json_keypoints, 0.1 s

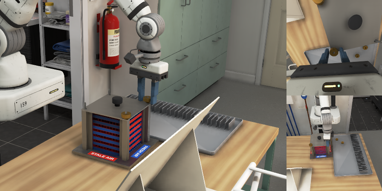R 583 67 158, -1 0 -100, -99 11 1, 35. Base. Camera 1181 -1059 643, -45 82 -35, 87 49 3
{"arm": {"points": [584.3, 67.0, 277.8, 610.7, 63.4, 157.6, 556.1, 69.7, 158.0]}, "base": [0.0, 0.0, 0.000]}

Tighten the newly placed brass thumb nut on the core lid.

{"arm": {"points": [585.0, 66.8, 277.5, 609.0, 77.0, 157.2, 558.2, 56.0, 157.8]}, "base": [-0.1, 0.0, 0.000]}
